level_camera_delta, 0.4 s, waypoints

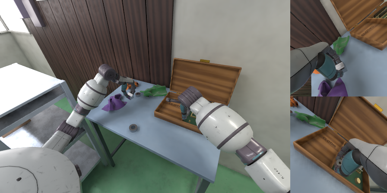R 197 613 586, -1 100 -1, 40 1 92, 23, tips 22 36 153, 31 79 154, 6 80 155. L -160 590 805, 1 100 -1, -69 0 -72, 29, tips 21 -33 153, 30 -82 155, 5 -83 154. Base. Camera 1554, -5 61 79, 100 8 0

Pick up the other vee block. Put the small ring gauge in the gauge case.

R533532503500506499485t503531488i499480493m501487495 L502495543501496500485t504466488i499524492m501511496 B500500500
